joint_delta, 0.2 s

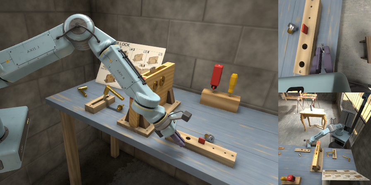R joints -6 60 -39 91 -54 -14 -81, 709 -259 54, 56 -43 -71, -62 -78 -2, 8. Torso joints 482. Base. Camera 353 -684 486, 36 83 -42, 92 -38 5

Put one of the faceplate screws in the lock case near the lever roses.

R557429595502423557540492 B500500500
